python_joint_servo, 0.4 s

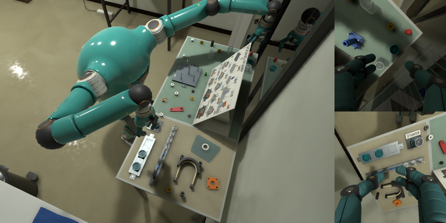R joints 152 89 -89 116 122 -100 -30, 417 -243 222, 0 0 -100, 0 100 0, 21, tips 0 -20 145, 12 18 146, -12 18 146. L joints 128 86 -92 48 -77 99 41, 566 568 142, -1 0 -100, 62 79 -1, 56, tips 0 37 146, 12 -36 147, -12 -36 147. Torso joints 319. Base. Camera 693 -483 965, -30 41 -86, 81 58 0
right.servo_j([2.661, 1.555, -1.558, 2.022, 2.123, -1.752, -0.522])
right.gripper.move(0.021)
right.move_thumb(0.000, -0.020, 0.145)
right.move_index(0.012, 0.018, 0.146)
right.move_middle(-0.012, 0.018, 0.146)
left.servo_j([2.231, 1.504, -1.610, 0.833, -1.340, 1.725, 0.715])
left.gripper.move(0.056)
left.move_thumb(0.000, 0.037, 0.146)
left.move_index(0.012, -0.036, 0.147)
left.move_middle(-0.012, -0.036, 0.147)
torso.move(0.319)
base.move(0.000, 0.000, 0.000)

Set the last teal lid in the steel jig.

right.servo_j([2.661, 1.556, -1.558, 2.021, 2.124, -1.752, -0.523])
right.gripper.move(0.022)
right.move_thumb(0.000, -0.020, 0.146)
right.move_index(0.012, 0.019, 0.146)
right.move_middle(-0.012, 0.019, 0.146)
left.servo_j([2.063, 1.460, -1.604, 0.799, -1.287, 1.567, 0.754])
left.gripper.move(0.057)
left.move_thumb(0.000, 0.038, 0.146)
